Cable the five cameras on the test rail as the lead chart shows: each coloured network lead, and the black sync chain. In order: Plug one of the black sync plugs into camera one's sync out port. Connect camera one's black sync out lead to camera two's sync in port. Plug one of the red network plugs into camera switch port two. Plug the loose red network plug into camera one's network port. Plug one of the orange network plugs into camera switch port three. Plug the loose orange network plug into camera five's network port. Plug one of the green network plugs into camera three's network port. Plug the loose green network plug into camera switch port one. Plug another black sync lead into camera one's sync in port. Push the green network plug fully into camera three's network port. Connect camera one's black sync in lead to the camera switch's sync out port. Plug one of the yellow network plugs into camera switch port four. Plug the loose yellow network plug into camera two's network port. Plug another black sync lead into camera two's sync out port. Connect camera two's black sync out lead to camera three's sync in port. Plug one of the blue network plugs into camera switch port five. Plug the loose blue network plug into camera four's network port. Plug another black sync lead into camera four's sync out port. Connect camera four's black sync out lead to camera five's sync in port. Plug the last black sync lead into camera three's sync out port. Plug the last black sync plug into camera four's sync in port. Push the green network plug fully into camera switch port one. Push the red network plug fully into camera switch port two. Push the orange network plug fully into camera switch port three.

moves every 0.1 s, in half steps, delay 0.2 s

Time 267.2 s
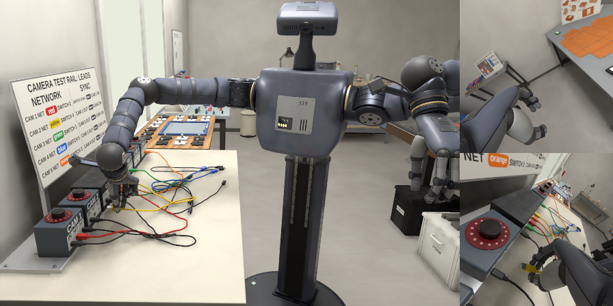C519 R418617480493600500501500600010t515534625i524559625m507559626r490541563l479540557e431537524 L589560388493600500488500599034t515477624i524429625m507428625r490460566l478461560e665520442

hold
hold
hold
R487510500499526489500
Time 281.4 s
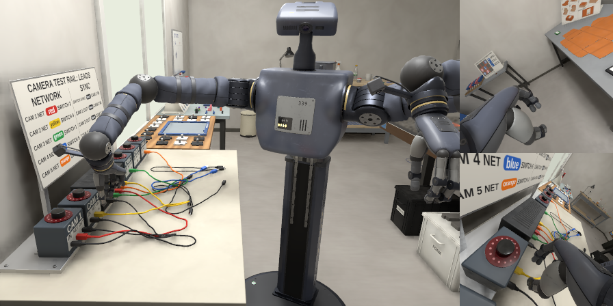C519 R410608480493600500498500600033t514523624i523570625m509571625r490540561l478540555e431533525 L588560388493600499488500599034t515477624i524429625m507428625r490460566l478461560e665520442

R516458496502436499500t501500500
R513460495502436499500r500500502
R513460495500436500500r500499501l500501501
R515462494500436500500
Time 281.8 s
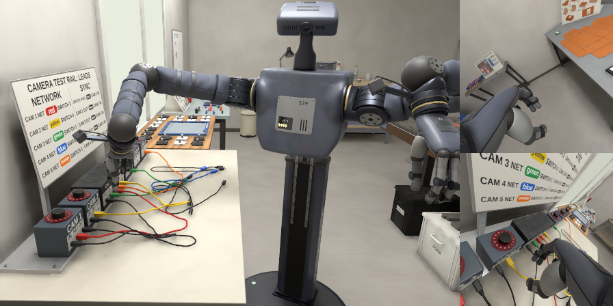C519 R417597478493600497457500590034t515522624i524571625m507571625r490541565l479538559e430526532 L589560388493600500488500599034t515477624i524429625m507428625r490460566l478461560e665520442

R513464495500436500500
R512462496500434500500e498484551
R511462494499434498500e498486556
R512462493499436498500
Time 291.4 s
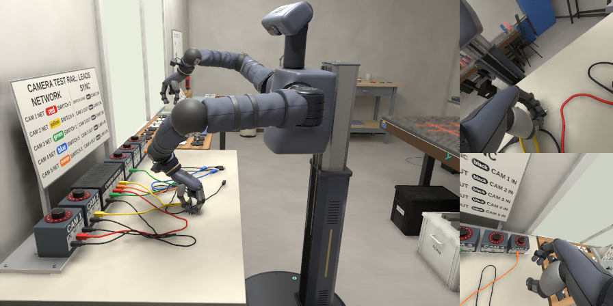C519 R437561621497600494414500552034t515523624i524571625m507571625r490540566l479539560e516520670 L470631503500600493400500505007t516462622i524439625m506441624r490459559l479460554e476543454

L500450500500506500500t503471485r500499498
L502432499500522500500
L494430497500536500500t503472486i498516494m500516492r500499499l500499499
L472436490500546500500
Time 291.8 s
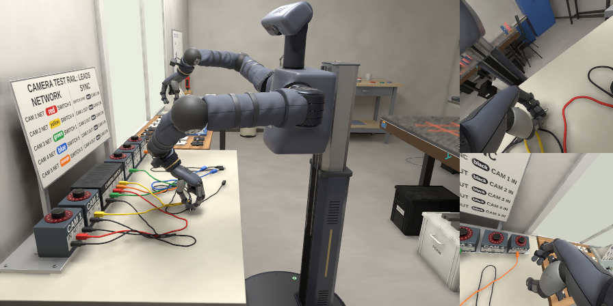C519 R437561621497600494414500552034t515523624i524571625m507571625r490540566l479539560e516520670 L469626503499600493400500506006t516461622i523439624m505441624r490458557l478459552e477539453

L455448484497550499500t503474487i498515495m500514493
L447462481497554499500m501514493
L444472480500556500500t502475488i498514495
L443478478500556500500
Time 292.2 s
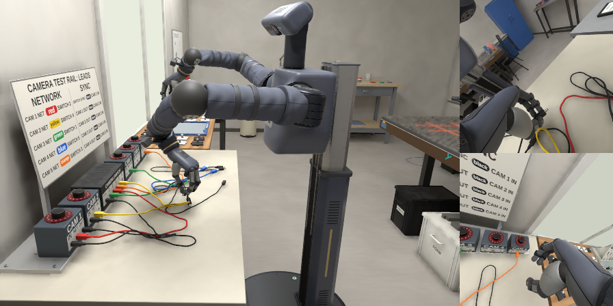C519 R437561621497600494414500552034t515523624i524571625m507571625r490540566l479539560e516520670 L464612501497600494407500537006t516461622i523439625m504441624r490457556l478458551e476531455

L442482477498556501500t501477490i498513495m499513494
L440490478498556501500t501478490e498484517
L438498479500556500500i498512495m498512494e501482511
L439506476500556500500t501479491m499512494
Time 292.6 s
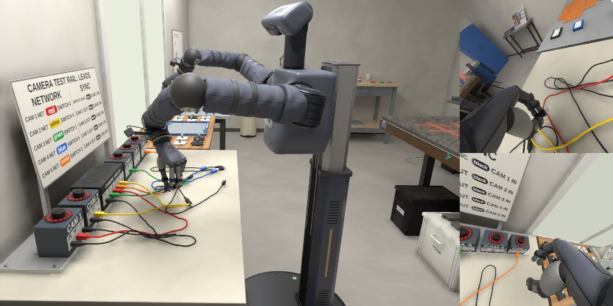C519 R437561621497600494414500552034t515523624i524571625m507571625r490540566l479539560e516520670 L452607497495600495430500572007t516462622i523439625m507441625r490457556l478458551e475528459

L438512477499554503500
L438518477499554503500t502477490
L438524479501550502500
L441528479500544500500
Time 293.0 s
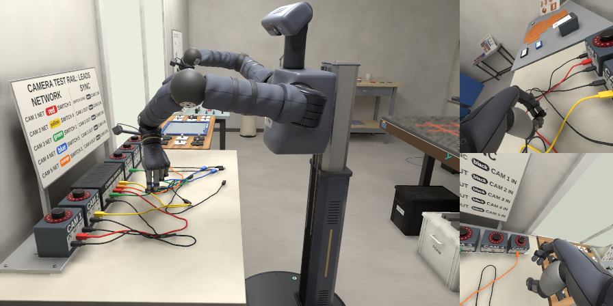C519 R437561621497600494414500552034t515523624i524571625m507571625r490540566l479539560e516520670 L438608492494600497465500594007t516462623i523439624m506441624r490457556l478458551e475526461

L447530486500534500500
L455530492501520502500
L462526498501510502500
L470514500
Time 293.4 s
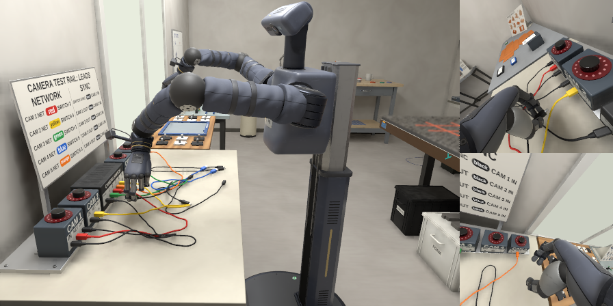C519 R437561621497600494414500552034t515523624i524571625m507571625r490540566l479539560e516520670 L426613488494600499497500600007t516462623i523439624m506441624r490457556l478458551e475529461

L479504500e497516506
hold
hold
hold
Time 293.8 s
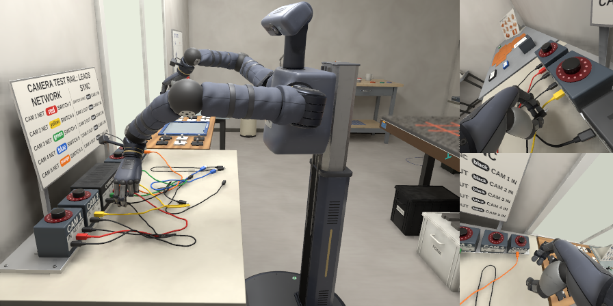C519 R437561621497600494414500552034t515523624i524571625m507571625r490540566l479539560e516521670 L419617488494600500501500600007t516462623i523439624m506441624r490457556l478458551e474533464

hold
hold
hold
Lt501476489m499513493
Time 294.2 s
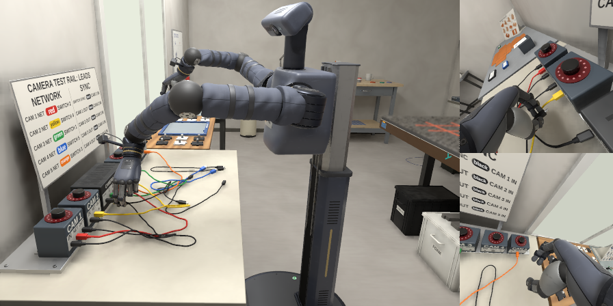C519 R437561621497600494414500552034t515523624i524571625m507571625r490540566l479539560e516521670 L419617488493600500501500600007t516462623i523439624m506441624r490457556l478458551e474533464

L496504500498502501500
L481516503492512502500e494524514
L465528507487520500500e492540527
L460528506489514501500e493546524
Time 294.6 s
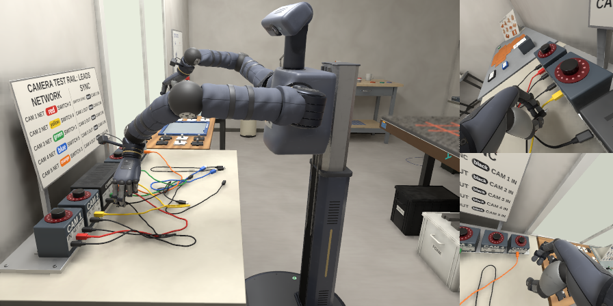C519 R437560621497600494414500552034t515523624i524571625m507571625r490540566l479539560e516521670 L417618488493600498505503600007t516462623i523439625m506441624r490457556l478458551e473535465

L462518502e495544521
L471510497e497530515
L477504499
L481502499
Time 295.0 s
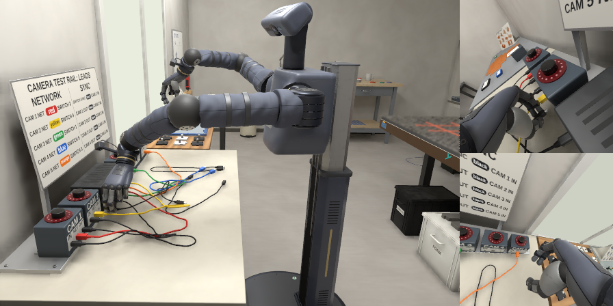C519 R437561621497600494414500552034t515523624i524571625m507571625r490540566l479539560e516521670 L410622488492599493510507599007t516462623i523439625m506441624r490457556l478458551e472542469

L486502499
L489500501
L493500499
L493500499500502500500
